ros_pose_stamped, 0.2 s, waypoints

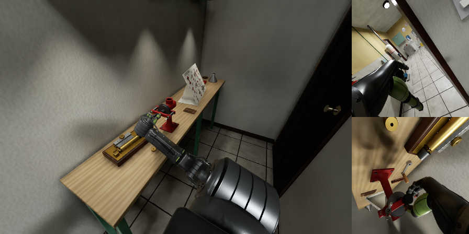R 492 -600 167, 2 -100 -2, 80 3 -60, 23, tips 14 28 124, 24 67 125, 6 65 125, -10 43 56, -22 41 51. L 533 332 343, 46 1 -89, -89 -1 -46, 72, tips 15 13 123, 15 -106 124, 6 -43 74, -10 -40 66, -22 -39 59. Base. Head -60 34. Camera 67 -78 612, 41 -72 -56, -87 -50 0
right_pose: {position: {x: 0.4923, y: -0.6002, z: 0.1671}, orientation: {x: 0.312, y: 0.642, z: -0.624, w: 0.319}}
right_gripper: {position: 0.0233}
right_thumb: {thumb_x: 0.0145, thumb_y: 0.0277, thumb_z: 0.1241}
right_index: {index_x: 0.0244, index_y: 0.0672, index_z: 0.1255}
right_middle: {middle_x: 0.0056, middle_y: 0.0648, middle_z: 0.1250}
right_ring: {ring_x: -0.0098, ring_y: 0.0428, ring_z: 0.0556}
right_little: {little_x: -0.0217, little_y: 0.0415, little_z: 0.0506}
left_pose: {position: {x: 0.5329, y: 0.3323, z: 0.3427}, orientation: {x: -0.690, y: 0.684, z: -0.166, w: 0.169}}
left_gripper: {position: 0.0722}
left_thumb: {thumb_x: 0.0150, thumb_y: 0.0126, thumb_z: 0.1229}
left_index: {index_x: 0.0151, index_y: -0.1058, index_z: 0.1236}
left_middle: {middle_x: 0.0063, middle_y: -0.0435, middle_z: 0.0741}
left_ring: {ring_x: -0.0098, ring_y: -0.0401, ring_z: 0.0660}
left_little: {little_x: -0.0215, little_y: -0.0394, little_z: 0.0595}
base: {forward: 0.0000, left: 0.0000, turn_left: 0.000}
head: {pan: -1.048, tilt: 0.594}

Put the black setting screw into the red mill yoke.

right_pose: {position: {x: 0.4922, y: -0.5974, z: 0.1673}, orientation: {x: 0.312, y: 0.642, z: -0.624, w: 0.319}}
right_gripper: {position: 0.0084}
right_thumb: {thumb_x: 0.0163, thumb_y: 0.0475, thumb_z: 0.1181}
right_index: {index_x: 0.0218, index_y: 0.0521, index_z: 0.1207}
right_middle: {middle_x: 0.0061, middle_y: 0.0559, middle_z: 0.1212}
right_ring: {ring_x: -0.0100, ring_y: 0.0424, ring_z: 0.0559}
right_little: {little_x: -0.0212, little_y: 0.0410, little_z: 0.0510}
left_pose: {position: {x: 0.5326, y: 0.3318, z: 0.3430}, orientation: {x: -0.690, y: 0.684, z: -0.167, w: 0.169}}
left_gripper: {position: 0.0723}
left_index: {index_x: 0.0151, index_y: -0.1066, index_z: 0.1235}
left_middle: {middle_x: 0.0063, middle_y: -0.0435, middle_z: 0.0733}
left_little: {little_x: -0.0214, little_y: -0.0394, little_z: 0.0596}
base: {forward: 0.0000, left: 0.0001, turn_left: 0.000}
head: {pan: -1.047, tilt: 0.594}
